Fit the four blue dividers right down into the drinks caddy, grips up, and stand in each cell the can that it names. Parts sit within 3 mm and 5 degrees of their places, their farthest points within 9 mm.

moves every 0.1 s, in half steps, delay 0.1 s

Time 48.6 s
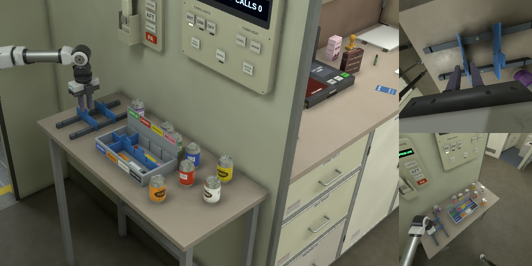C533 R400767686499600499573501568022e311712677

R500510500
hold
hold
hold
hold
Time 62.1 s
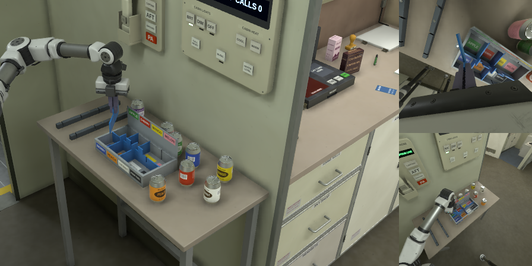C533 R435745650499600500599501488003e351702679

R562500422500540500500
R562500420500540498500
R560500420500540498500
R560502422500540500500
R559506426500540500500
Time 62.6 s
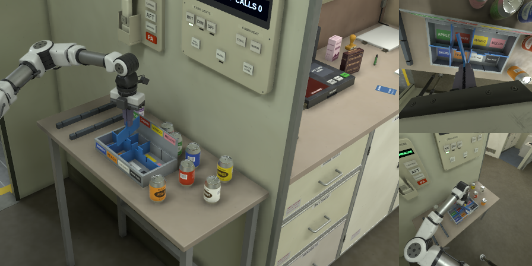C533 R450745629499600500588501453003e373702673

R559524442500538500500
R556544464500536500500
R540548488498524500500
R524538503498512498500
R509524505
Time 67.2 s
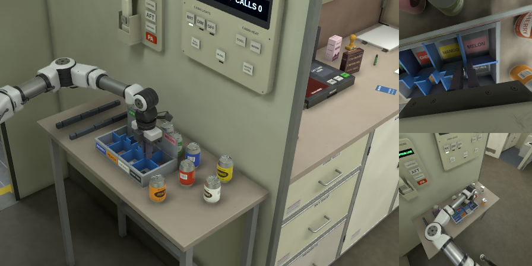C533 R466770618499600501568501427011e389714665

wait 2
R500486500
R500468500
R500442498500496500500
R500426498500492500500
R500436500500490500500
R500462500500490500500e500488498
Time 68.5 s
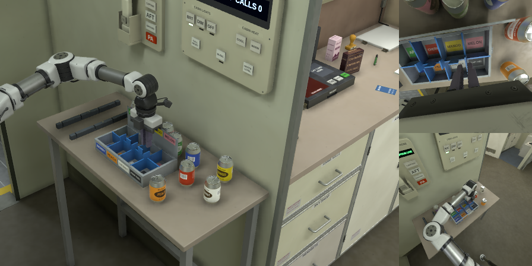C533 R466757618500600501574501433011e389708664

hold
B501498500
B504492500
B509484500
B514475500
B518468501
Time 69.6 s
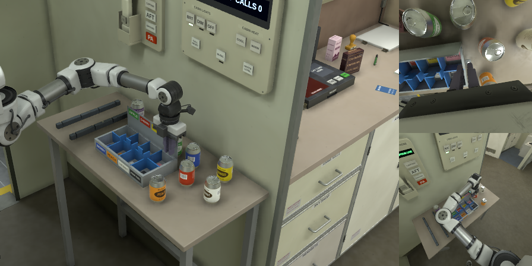C533 R488757608500600501574501433011e411708654

B514476501
B509484501
hold
hold
hold
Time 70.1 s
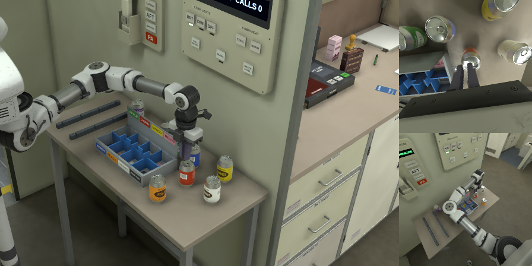C533 R499757602499600501575501433011e423708649

hold
hold
hold
hold
hold
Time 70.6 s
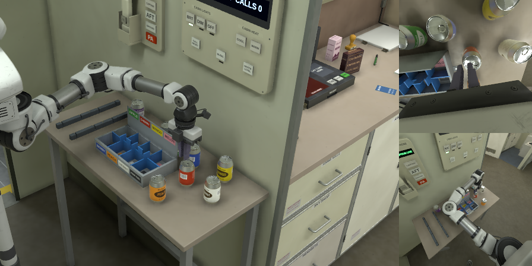C533 R499757603500600501575501433011e422708649

R502488500500500500540
R508472501502502498540
R528458504505502495540
R553456508509504491540
R581470510512506490540
R601488513512506488540
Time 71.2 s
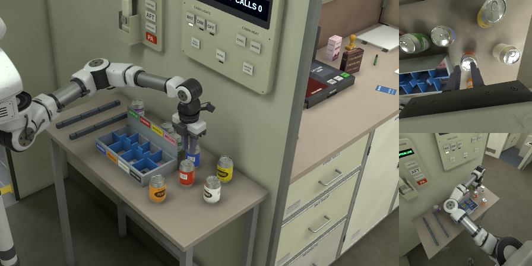C533 R505750604503600504573500432030e425703646

R609502514512506488527
R607510513514506488500
R589528511514506488500
R567544510512506490500
R539548508507504493500
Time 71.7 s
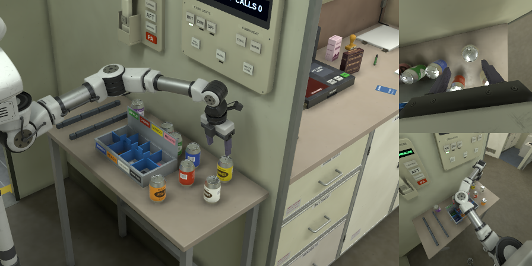C533 R530751606513598514570501428072e439702632

R518538503
R504522501
R500508500500500498500
hold
hold
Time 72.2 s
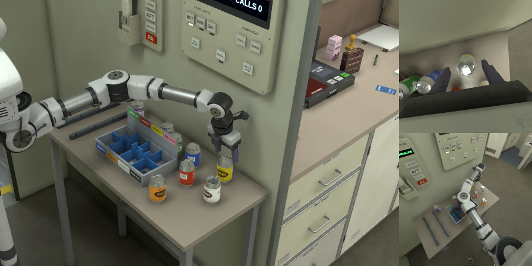C533 R535759607516597517568501427072e442706630

hold
R500508500
R500518500
R500532500
R502538502
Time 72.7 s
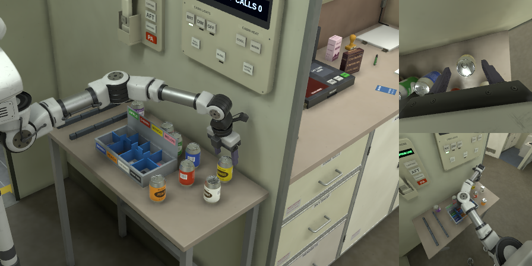C533 R535761607517597517568501427072e442707630

R502534502500500498500
R500524500500500498470
R498514498
R500506500
hold
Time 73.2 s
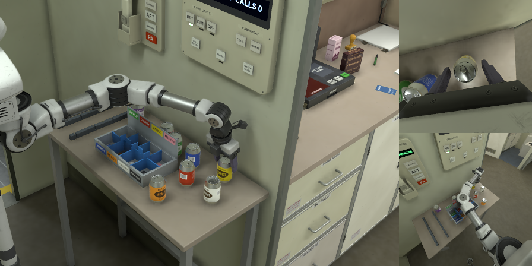C533 R535768607517597517568501427072e441710631

hold
R500500500
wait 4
R500486500
R498468500
R488438498
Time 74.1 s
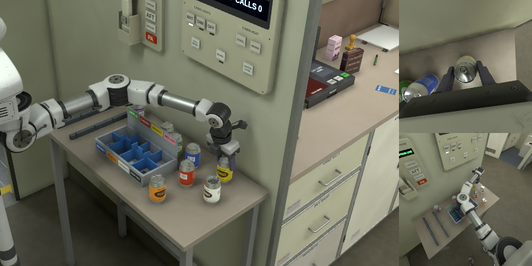C533 R536767607517597517568501427050e441710631

R472418496
R449414493
R429424488e456462538
R413434487e449468543
R405438484
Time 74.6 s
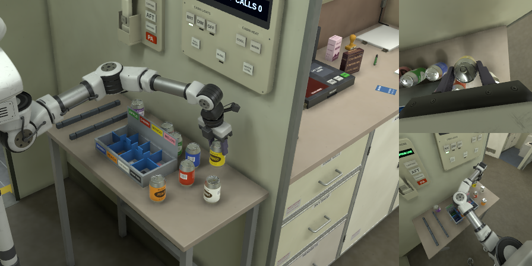C533 R526749606518597517569500427050e435700636

R399442485500500502500
R399444487
R399450502
R398458520
R401470542
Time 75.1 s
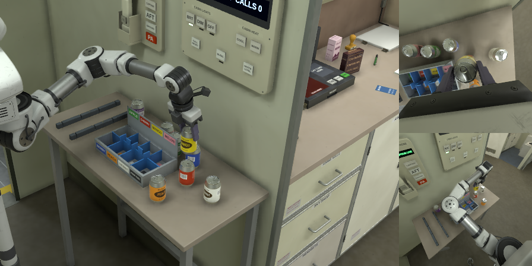C533 R501734604518597517568501427050e419692647

R406482561
R414494575e402518547
R420504579
R428522577
R438540566
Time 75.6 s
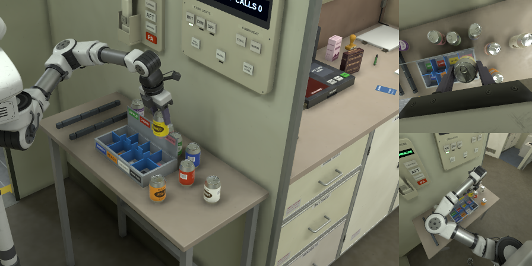C533 R477730619518597517568501427050e395693659

R457560546
R473568531
R486560514
R493542505
R500522500
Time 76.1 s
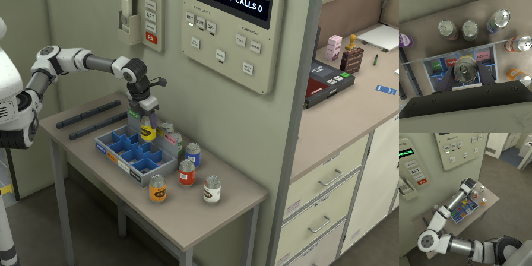C533 R467744630517597517568501427050e379703664

R500508500
hold
hold
hold
R500508500
R500522500
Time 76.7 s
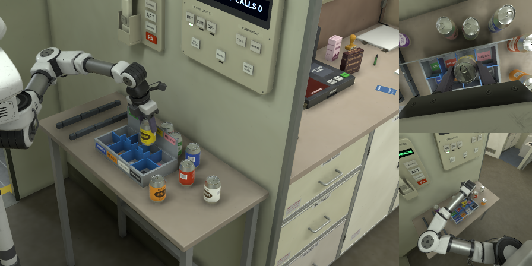C533 R467747630517597517568501427050e379704664

R500542500
R500556502
R500562502
R500560500
R500546500e500530502
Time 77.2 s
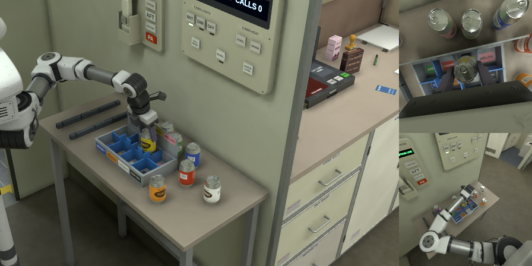C533 R467759631517597517568501427050e378710665

R500532500500500500510
R500518500
hold
R498502500
hold
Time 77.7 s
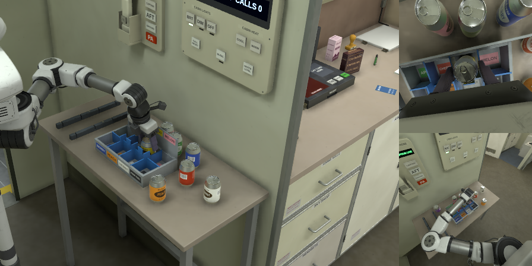C533 R467766631517597517568501427061e378714665

hold
hold
R500486500
R500470500
R502444498
R507426495500500502511
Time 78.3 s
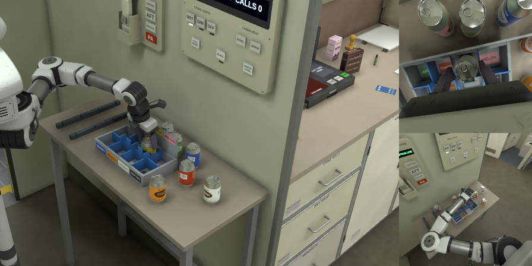C533 R467764631517597517568501427060e378713665

R521422481495500505500
R539432465493500507500
R560458448491500509500
R574484436490500511500
R581502429490500511500
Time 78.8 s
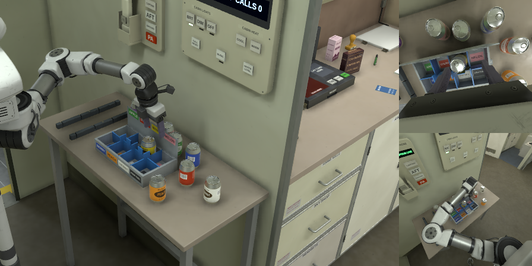C533 R474747624512598513569501427071e390703662

R583508429491500509500e609506459
R583510429491500509500
R581514431491500509500
R567532443493500509500
R548550458493500507500
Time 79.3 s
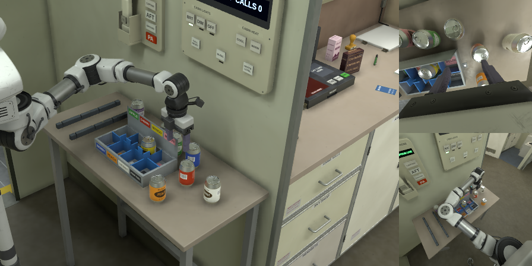C533 R495748606503600504568501427071e418703651

R525550477
R509538491
R502520498498500500500
hold
R500502500
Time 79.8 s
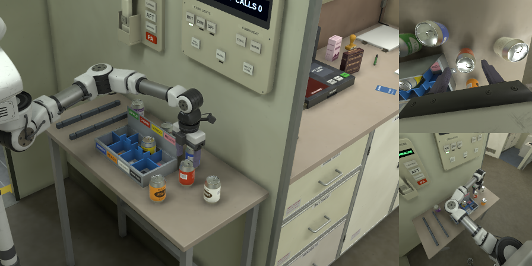C533 R502759600499600501568501427071e426709646

hold
hold
hold
R500506500
R500516500502500498500
R498530500
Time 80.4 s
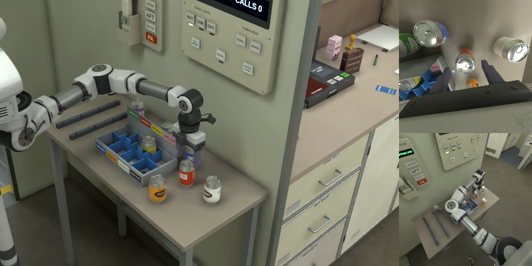C533 R502759600499600500568501427071e426709646

R498536500
R500534500
R500524500500502500470
R500512500
R500506502
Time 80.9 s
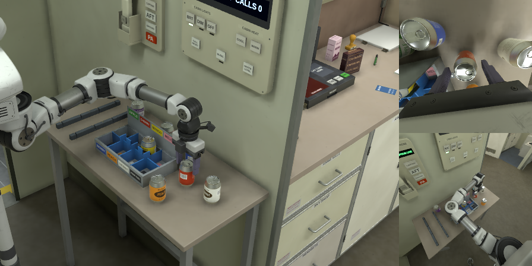C533 R502767600500600501568501427071e426713647

hold
hold
hold
R500486500
R500468500
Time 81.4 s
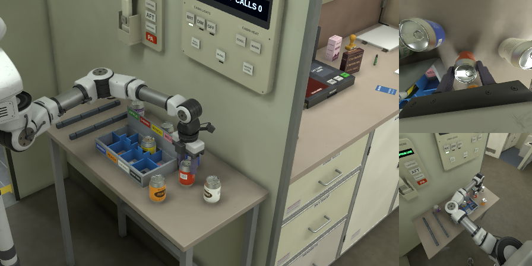C533 R502767600500600501568501427051e425713647

R498442498
R498420498
R496406499
R494402501
R488402500e485430494
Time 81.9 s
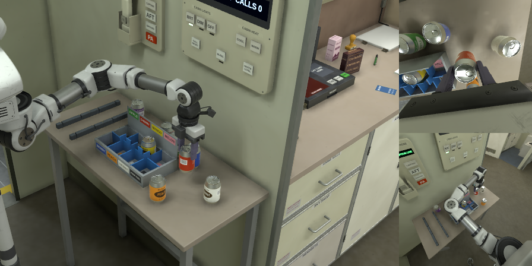C533 R501750600500600501568501427051e425705646

R482406499e480432495
R469426502e475452503
R458454508e467478516
R445480528e449492531
R436496549e431498541
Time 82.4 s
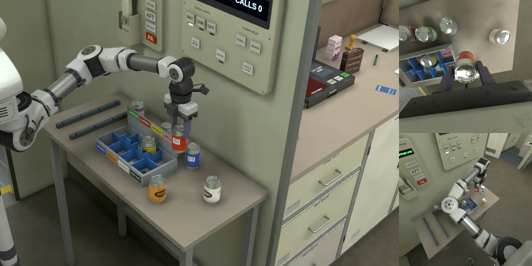C533 R494731601500600501568501426051e420692646

R430502567e418508547
R426504576e411508544
R425504582e398486536
R425504582500498502500e397482528
R425502582e402498524
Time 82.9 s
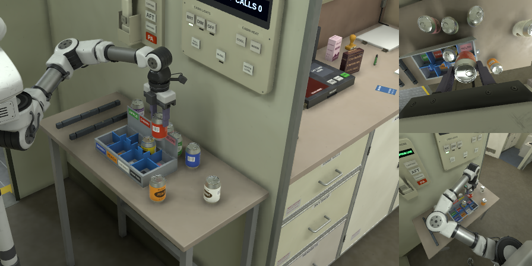C533 R475732620500600501568501427051e399692657

R426506580e408514521
R430514579e413522518
R437524572e419528515
R452546554e438534511
R469560536500500502500e458532508
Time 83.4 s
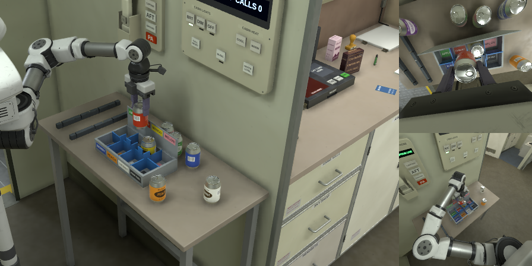C533 R458736639500600501569501427051e375695663

R483556518
R493540507
R498520502
hold
hold
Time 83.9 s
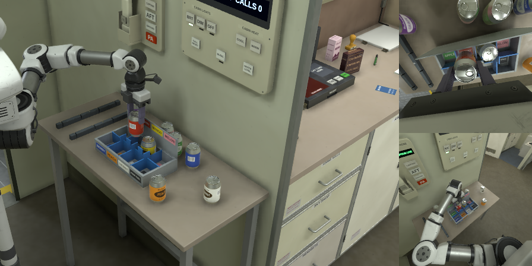C533 R454747643499600501568501427051e368701664

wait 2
R500510500
R500522500
R500542500
R500556500
R500562500
R500558500
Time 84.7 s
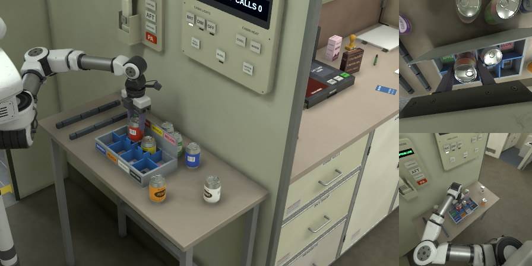C533 R455755643499600501568501427051e368705665

R500546500
R498534500500500498510
R498518500500500498506
R500506500500500500500
hold
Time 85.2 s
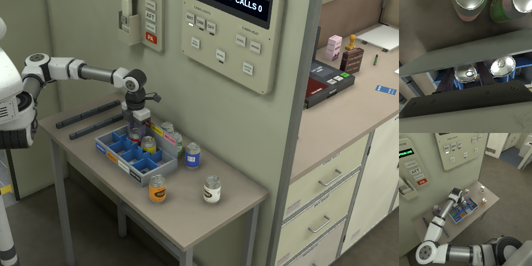C533 R454766643500600501568501427051e367711665

hold
R500502500
hold
hold
hold
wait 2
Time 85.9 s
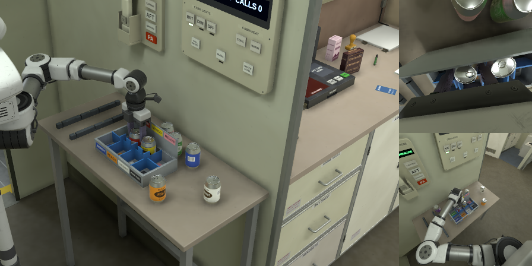C533 R455767643499600501568501427057e368711665

R500484500
R500464500
R502436500500498500500
R508418499500494500515
R531414498500486500500
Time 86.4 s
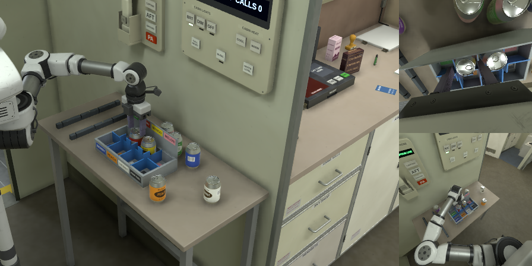C533 R455757643499600501569501428057e368707665

R557424496500480500500
R585450496500478500500
R604480495500478500500
R610506494500478500500
R604524495500478500500
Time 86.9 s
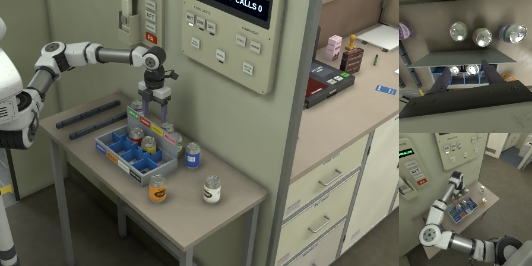C533 R474744642499600500581501441072e385698662

R583548496500478498500
R557566498502480498500
R530564500502488498500
R512548502500494498500
R504526501
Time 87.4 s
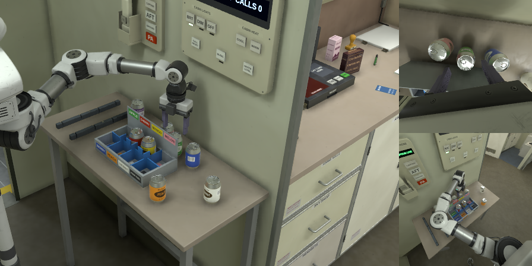C533 R490756641499600501589501454072e402702659

R500510500
hold
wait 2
R500508500
R498516500
R498530500
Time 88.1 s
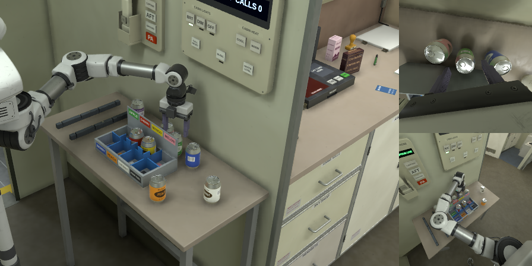C533 R490759641500600500589500455072e402704659

R498538500
R500534500
R500524500500500500470
R500512500
R500506500
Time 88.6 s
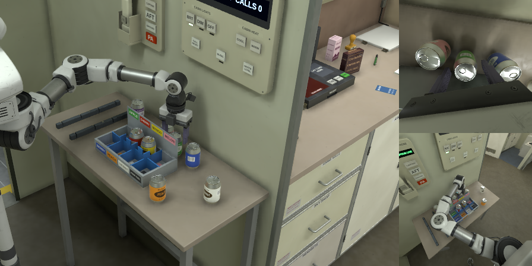C533 R490767641500600500589501455072e402708660

hold
hold
hold
R500484500
R500466500
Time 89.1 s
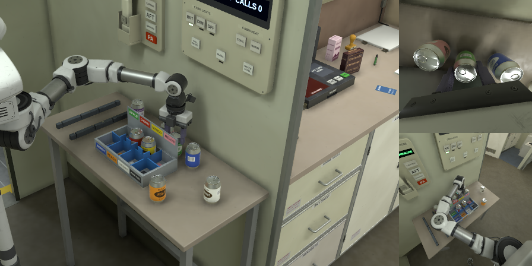C533 R490767641500600501589501455051e402708660

R500436500500498500500
R500414500500496500500
R498402500500494500500
R496402499500494500500
R485402504500494500500
